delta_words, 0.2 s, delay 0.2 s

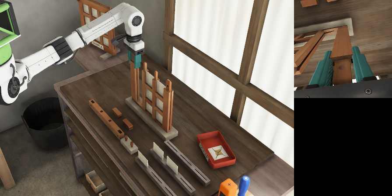R -60 873 1291, 0 100 0, -58 0 82, 35. Base. Camera 1980, 0 64 77, 100 0 0

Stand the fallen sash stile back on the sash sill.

R up 26 tipaway 0 close 35 B500500500
